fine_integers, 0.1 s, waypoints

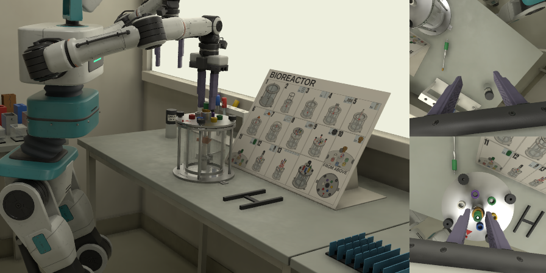R 502 47 238, -1 0 -100, 79 -62 0, 36. L 341 340 331, 0 0 -100, -99 16 0, 74. Base. Camera 585 -1874 607, -4 97 -24, 100 5 4
50168,4734,23836,28263,13711,-96,3597,34062,33992,33076,20336,-23889,9,7376,0,0,0

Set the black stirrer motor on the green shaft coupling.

50171,4683,25041,28224,13781,57,3597,34004,34767,32276,20203,-23996,2,7375,-2,-2,-1
